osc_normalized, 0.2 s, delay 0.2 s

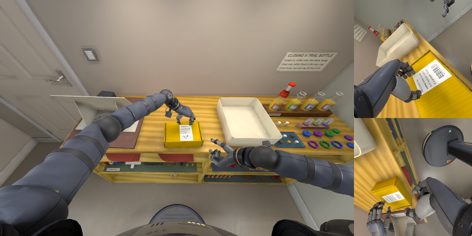R 405 -166 1023, 77 57 -28, -34 -1 -94, 31, tips 15 16 124, 15 79 126, 6 43 74, -10 40 66, -22 39 60. L 601 -49 953, 0 0 -100, 2 100 0, 50, tips 15 -15 124, 21 -80 125, 3 -80 125, -13 -80 122, -28 -83 110. Base. Head 0 49. Camera 130 -1 1539, 66 0 -75, 0 -100 0

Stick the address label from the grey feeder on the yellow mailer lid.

[-0.009, -0.075, 0.013, 0.000, 0.000, 0.000, -0.02, 0.000, 0.000, 0.000, 0.000, 0.000, 0.000, 0.000, 0.000, 0.000, 0.000, 0.000, 0.000, 0.000, 0.000, 0.000, -0.159, 0.260, 0.080, -0.008, 0.008, 0.223, -0.92, 0.001, 0.009, 0.000, 0.000, -0.016, 0.002, 0.003, -0.008, 0.000, 0.000, -0.022, -0.002, 0.000, 0.000, 0.000, 0.000, 0.000, 0.000, 0.000, 0.000]
